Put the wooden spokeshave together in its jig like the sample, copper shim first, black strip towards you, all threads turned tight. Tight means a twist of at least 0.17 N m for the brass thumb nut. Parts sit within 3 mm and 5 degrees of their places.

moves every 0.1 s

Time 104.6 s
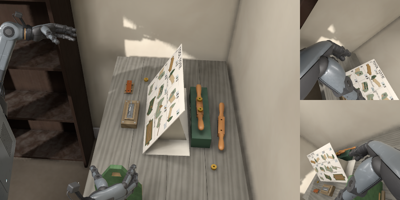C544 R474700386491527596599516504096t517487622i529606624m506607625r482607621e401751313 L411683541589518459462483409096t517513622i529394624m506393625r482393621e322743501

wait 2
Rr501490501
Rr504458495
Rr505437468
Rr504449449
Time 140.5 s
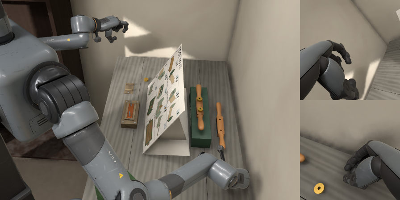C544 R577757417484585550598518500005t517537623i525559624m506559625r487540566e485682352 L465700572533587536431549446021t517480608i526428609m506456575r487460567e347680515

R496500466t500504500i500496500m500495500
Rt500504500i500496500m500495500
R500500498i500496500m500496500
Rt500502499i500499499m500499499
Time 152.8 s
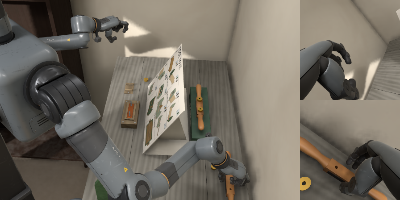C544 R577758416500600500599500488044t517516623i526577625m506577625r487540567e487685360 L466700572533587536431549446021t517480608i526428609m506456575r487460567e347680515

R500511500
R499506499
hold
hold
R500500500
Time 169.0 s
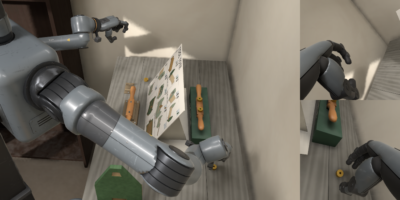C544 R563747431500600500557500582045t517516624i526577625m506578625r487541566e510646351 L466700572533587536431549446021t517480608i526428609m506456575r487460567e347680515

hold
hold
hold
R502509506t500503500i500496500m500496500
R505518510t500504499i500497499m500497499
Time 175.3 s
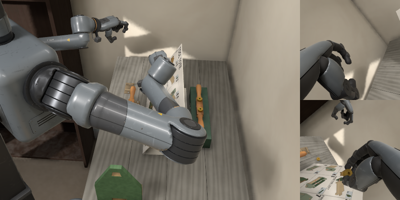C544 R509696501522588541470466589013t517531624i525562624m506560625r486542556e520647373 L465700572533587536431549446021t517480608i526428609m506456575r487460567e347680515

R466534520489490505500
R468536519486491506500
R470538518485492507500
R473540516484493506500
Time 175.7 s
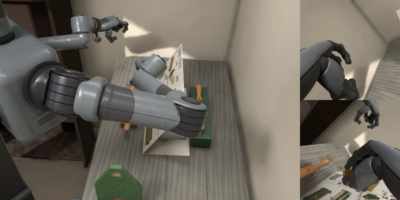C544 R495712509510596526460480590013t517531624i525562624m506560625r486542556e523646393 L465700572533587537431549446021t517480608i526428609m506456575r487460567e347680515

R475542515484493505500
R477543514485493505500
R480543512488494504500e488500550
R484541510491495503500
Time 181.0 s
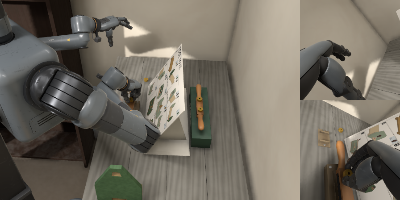C544 R480745514500600500564500577014t517531624i525562624m506560625r486542556e494686409 L465700572533587536431549446096t517512622i529396624m506394625r487460567e347680515

Rt500499500i500501500m500501500 Lt500489502i499515501m500512500
Rt500499500i500501500m500501500 Lt500489501i499511500m500512500
Rt500498500i500502500m500502500 Lt500489500i499510500m500512500
Rt500498500i500503500m500502500 Lt500491500i499511500m500512500
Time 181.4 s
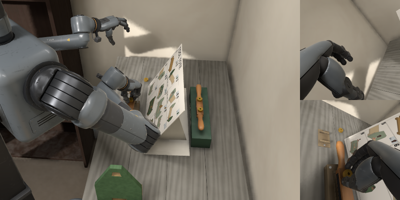C544 R480745514500600500564500577018t517529624i525564624m506562625r486542556e494686409 L465700572533587536431549446070t517498624i527413625m506411625r487460567e347680515

Rt500495499i501506500m500507499r500499502 Lt500490500i499511500m500512500
Rt500492500i501509501m500512499r500499505 Lt500490500i499510500m500512500
R500500500i501506501m500510500r500499505 Lt500491500i499505500m500505500
Rm500505500r500499506 Lt500491500i500503500m500505500
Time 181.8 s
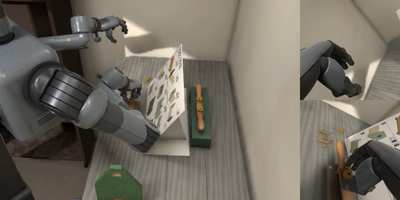C544 R480745514500600500564500577034t517522624i526572625m506573624r487541560e494686409 L465700572533587536431549446045t517487624i526426625m506425625r487460567e347680515

Ri500501500m500500501r500499505 Lt500500499i500503500m500502500
Rm500499500r500499504 Lt500497499i500504499m500505499r500500498
Lt500497500i500500499m500501500r500500499
Rr500500501 Lt500496500i500501500m500501500
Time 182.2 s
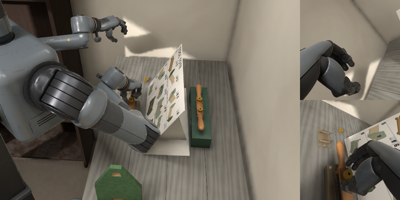C544 R480745514500600500564500577036t517520624i526573625m506573625r487540566e494686409 L465700572533587536431549446037t517482623i526429624m506428624r487460566e347680515

R500498500r500500501 L501501500t500499500i500498500m500499500r500500501
R500490500 L505508500498500501500t500499500m500499500
R500480500501499500500e508494499 L511516500497499502500t500499500i500499500
R501472499505497498500 L518524502497499502500
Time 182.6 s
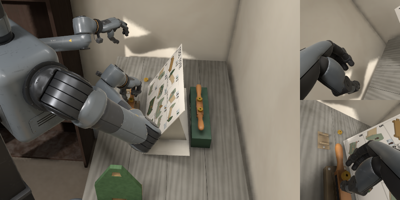C544 R480741514500600501563499578036t517520624i526573625m506573625r487540567e496685409 L467704572532588534431546444036t517480624i526427624m506427624r487460567e350681516

R503469497510496496500 L524529504498499500500
R503469496515496495500 L528526506498498498500
R503471496517496494500 L528521506
R504472496517495494500 L524523500498499499500
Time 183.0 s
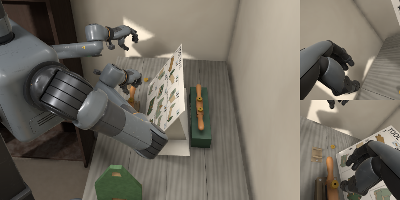C544 R481727513507598521558479579036t517520624i526573625m506573625r487540567e500684401 L479715574532589532432545442036t517480624i526427625m506427624r487460567e363686514

R505472497517495494500e508495476 L519530494496499500500
R507468498517495494500e509493478 L515534491495499502500
R509463499516495494500e510491480 L512532491494499505500
R514457501510495494500e515485488 L509528492492499508500
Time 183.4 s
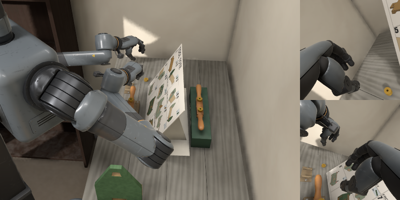C544 R484713513513589544549456575036t517520624i526573625m506573625r487540567e503681391 L486728571528592526432538438036t517480624i526427625m506427624r487460567e372689511

R518452504504494494500e520477496 L508523494490499510500
R523452509501494494500e522472502 L508520496490499511500
R529457512499494494500e523468505 L508519497490500511500
R537468512496495494500 L508519497490500511500
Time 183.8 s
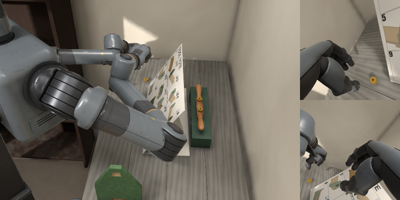C544 R494693517517586548538449578036t517520624i526573625m506573625r487540567e512669391 L489738568513598512428518433036t517480624i526427625m506427624r487460567e381686514

R543476509493495494500 L508519497490500511500
R542476502493496496500 L508518497493500508500
R536472496494497497500 L508515497495500505500
R524474495496498498500 L504508498498499503500
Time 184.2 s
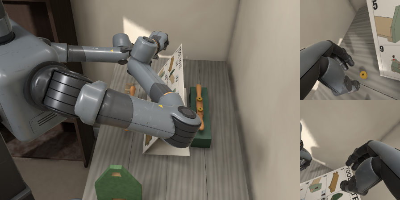C544 R512682518520589541529455584036t517520624i526573625m506573625r487540567e520655391 L492746566501600500427501432036t517480624i526427625m506427624r487460567e391682515

R513479497e507479496 L501501499
R506489499 L499500500500500500500
hold
R500500501
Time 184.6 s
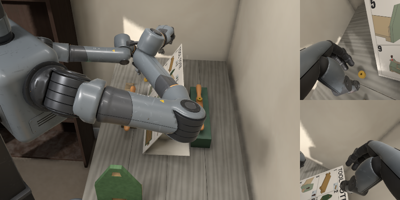C544 R515676517520589540528456585036t517520624i526573625m506573625r487540567e522649390 L492747566500600500427500431036t517480624i526427625m506427624r487460567e393682515

hold
L501501500
L503507501
L505514503
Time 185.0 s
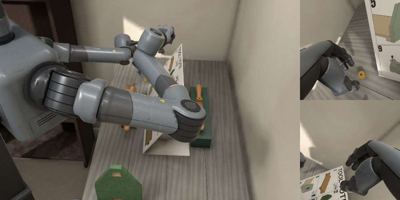C544 R515676517521589540528456585036t517520624i526573625m506573625r487540567e522649390 L493748566500600500427500431036t517480624i526427625m506427624r487460567e394682514

L508520505
L509523505
L506522504
L503518502
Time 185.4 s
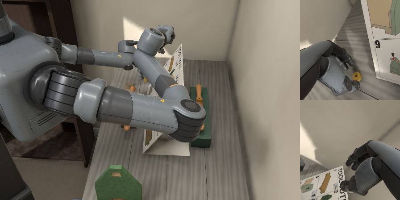C544 R515676517520589540529456585036t517520624i526573625m506573625r487540567e522649390 L496757568500600500427500431036t517480624i526427625m506427624r487460567e403680511

L501515501
L500512500
L500507500
hold
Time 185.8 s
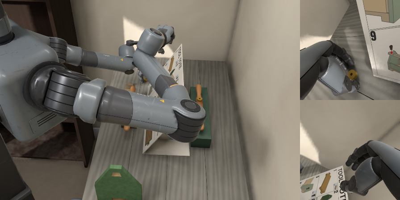C544 R515676517521589540528456585036t517520624i526573625m506573625r487540567e522649390 L496762569500600500427500431036t517480624i526427625m506427624r487460567e408678508

hold
hold
L499491500
L499482499
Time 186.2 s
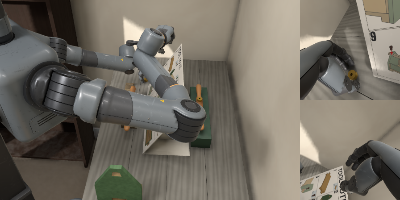C544 R515676517520589540528456585036t517520624i526573625m506573625r487540567e522649390 L496761568500600500427500431036t517480624i526427625m506427624r487460567e407679509

L496476497e474505513
L493474494
L491478492
L492484492
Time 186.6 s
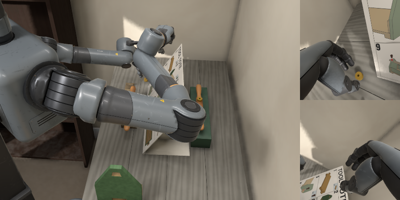C544 R515676517520589540528456585036t517520624i526573625m506573625r487540567e522649390 L494751566500600500427500431036t517480624i526427625m506427624r487460567e396681514

L496491496
L499497499
hold
hold
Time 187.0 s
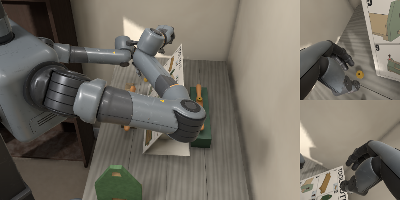C544 R515676517520589540528456585036t517520624i526573625m506573625r487540567e522649390 L493749565500600500427500431036t517480624i526427625m506427624r487460567e393682514

L502506502
L505513505
L508519507
L508521508
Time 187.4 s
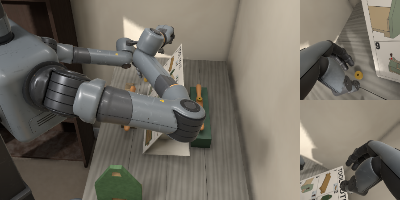C544 R515676517521589540528456585036t517520624i526573625m506573625r487540567e522649390 L494754567500600500427500431036t517480624i526427625m506427624r487460567e399681513

L505520506
L502517503
L501514501
L500511500
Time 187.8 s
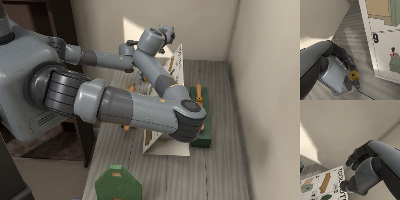C544 R515676517521589540528456585036t517520624i526573625m506573625r487540567e522649390 L496761569500600500427500431036t517480624i526427625m506427624r487460567e407678509

hold
L500502500
hold
hold
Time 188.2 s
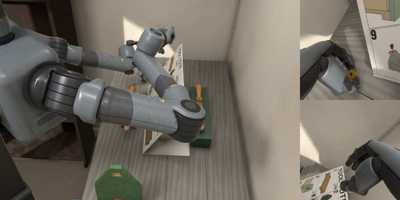C544 R515676517521589540528456585036t517520624i526573625m506573625r487540567e522649390 L496763569500600500427500431036t517480624i526427625m506427624r487460567e409678508

L500492500
L500483499
L497475497
L492473494
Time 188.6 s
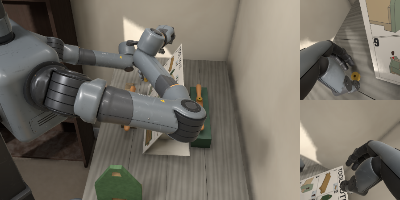C544 R515676517520589540529456585036t517520624i526573625m506573625r487540567e522649390 L496757568500600500427500431036t517480624i526427625m506427624r487460567e402680511

L491477493
L492484493
L496492495
hold
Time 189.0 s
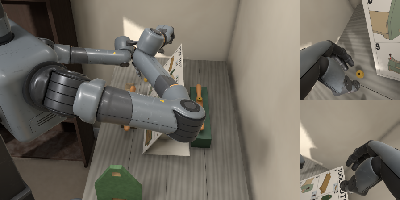C544 R515676517520589540528456585036t517520624i526573625m506573625r487540567e522649390 L492749566500600500427500431036t517480624i526427625m506427624r487460567e394683513

hold
hold
L504509504
L508518507500501500500
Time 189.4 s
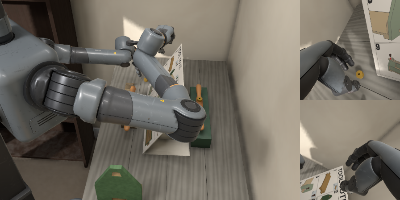C544 R515676517521589540528456585036t517520624i526573625m506573625r487540567e522649390 L493751566500600500427500431036t517480624i526427625m506427624r487460567e395682513

L509523507
L507523506
L503521504
L501516501
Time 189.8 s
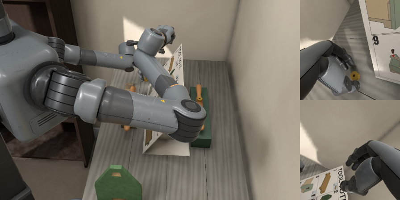C544 R515676517520589540529456585036t517520624i526573625m506573625r487540567e522649390 L496761569500600500427500432036t517480624i526427625m506427624r487460567e406679510

L499508500
L499503500
L500500500
hold
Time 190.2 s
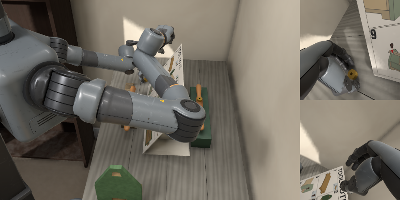C544 R515676517521589540528456585036t517520624i526573625m506573625r487540567e522649390 L496763569500600500427500432036t517480624i526427625m506427624r487460567e409678508

Lt500497500i500502500m500502500
L500500500500499500500t500495500i500505500m500505500
L500501500
Lt500496500i500505500m500505500
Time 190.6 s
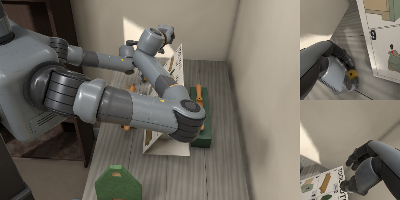C544 R515676517521589540528456585036t517520624i526573625m506573625r487540567e522649390 L496763569500600500427500431028t517476624i525432625m506432624r487460567e409678508

Lt500496500i500505500m500505500
L499501500t500496500i500505500m500505500
Lt500495500i500505500m500505500
Lt500495500i500505500m500505500
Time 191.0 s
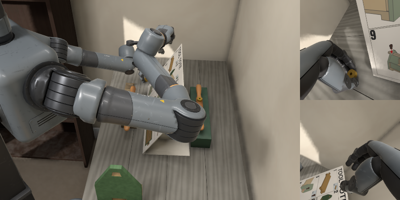C544 R515676517521589540528456585036t517520624i526573625m506573625r487540567e522649390 L496763568500600500427500431019t517473624i525438625m506438624r487460567e409678508

Lt500495500i500505500m500505500
Lt500499500i500501500m500505500
L500501500t500495498i500502499m500501499
L500499500t501490497i500504498m500502498r500500498
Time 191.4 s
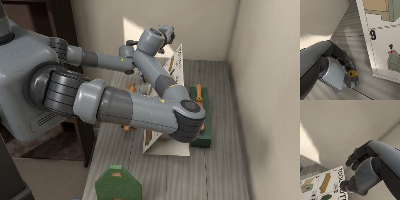C544 R515676517520589540528456585036t517520624i526573625m506573625r487540567e522649390 L496763568500600500427500431016t517472624i525439625m506440625r487460567e409678508

R500500500 L500496500t501485496i499506498m500504498r500500497
L500492500i499507498m500506498
L500490500r500500497
L499488500i499508498m500506497r500500497
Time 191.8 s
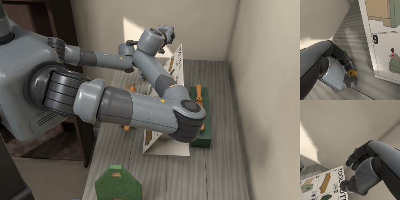C544 R515676517520589540528456585036t517520624i526573625m506573625r487540567e522649390 L496759569500600500427500431014t517470623i525439625m506440625r487459563e406679509

L500487500r500500497
L500490500r500500497e492499507
L500493500
Lr500499497
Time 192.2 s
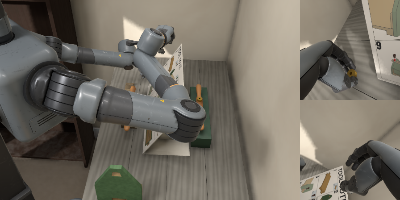C544 R515676517520589540528456585036t517520624i526573625m506573625r487540567e522649390 L496755569500600500427500431014t517470623i525439625m506440624r487459559e403679512

hold
hold
Lr500499499
L500498499
L499489499
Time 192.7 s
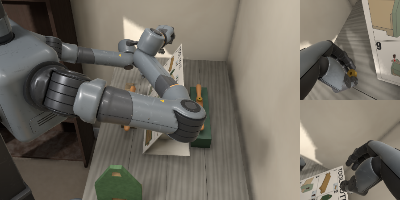C544 R515676517520589540528456585036t517520624i526573625m506573625r487540567e522649390 L496755568500600500427500431014t517470623i525439625m506440624r487458557e402679512

L499478500500499500500
L499466498502496498500
L500457495504493494500
L498450489509492487500
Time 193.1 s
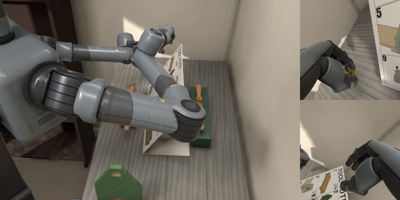C544 R515676517520589540528456585036t517520624i526573625m506573625r487540567e522649390 L496742568504600503431505427014t517470623i525439625m506440624r486458557e395681514

L497444484514491480500
L494443478515491475500
L492444474514493474500e465522478
L490450468509494480500e472517478
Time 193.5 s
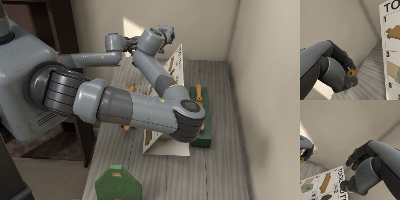C544 R515676517520589540528456585036t517520624i526573625m506573625r487540567e522649390 L495718560534591525448540425014t517470623i525439625m506440624r486458557e378691508

L487460463503494487500e480514478
L484479457498495492500e483514476
L480498453495496496500e481514472
L478516450494496498500e479514468
